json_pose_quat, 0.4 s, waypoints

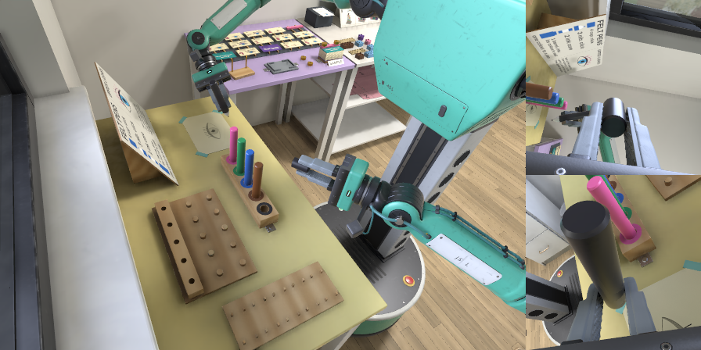R 425 -423 139, -1 80 -60, 91 -24 -34, 22. L 450 0 258, 50 -86 -1, 1 0 100, 22. Base. Camera 812 344 733, -41 -55 -72, -85 53 8
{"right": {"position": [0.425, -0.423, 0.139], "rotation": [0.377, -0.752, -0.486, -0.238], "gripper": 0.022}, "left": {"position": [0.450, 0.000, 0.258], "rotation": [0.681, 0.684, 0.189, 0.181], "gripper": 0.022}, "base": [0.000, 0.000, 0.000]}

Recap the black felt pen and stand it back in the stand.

{"right": {"position": [0.446, -0.319, 0.199], "rotation": [0.509, -0.776, -0.307, -0.212], "gripper": 0.000}, "left": {"position": [0.450, 0.000, 0.259], "gripper": 0.000}}
